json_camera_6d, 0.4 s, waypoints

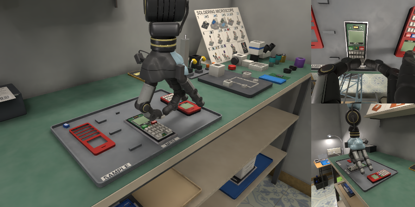R 17 31 601, 0 89 45, 76 -29 58, 8, tips 0 -17 158, 30 118 163, 0 14 160, -30 121 160. Camera 345, 0 -90 -44
{"arm": {"position": [0.017, 0.031, 0.601], "rotation": [-0.644, -0.347, 0.682, 0.765, -0.289, 0.576], "gripper": 0.008, "thumb": [0.000, -0.017, 0.158], "index": [0.030, 0.118, 0.163], "middle": [0.000, 0.014, 0.160], "ring": [-0.030, 0.121, 0.160]}}

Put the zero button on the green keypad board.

{"arm": {"position": [0.021, 0.063, 0.575], "rotation": [-0.657, -0.335, 0.675, 0.753, -0.290, 0.590], "gripper": 0.007, "thumb": [0.000, -0.017, 0.157], "index": [0.030, 0.121, 0.160], "middle": [0.000, 0.013, 0.159], "ring": [-0.030, 0.121, 0.161]}}
